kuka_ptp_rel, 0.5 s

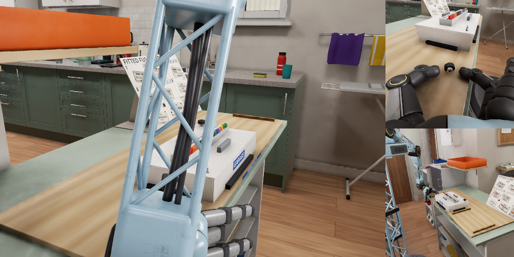R joints -23 107 10 58 -61 88 -97, 571 55 22, -13 -94 -31, -99 15 -2, 40, tips 0 -33 158, 30 125 157, 0 30 160, -30 124 157. Torso joints 960. Camera 584 564 352, -7 -96 -29, -100 7 2

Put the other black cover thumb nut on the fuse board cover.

PTP_REL {A1 2.64, A2 -7.60, A3 0.56, A4 13.65, A5 -4.29, A6 -11.99, A7 4.45}
GRIP(40.6)
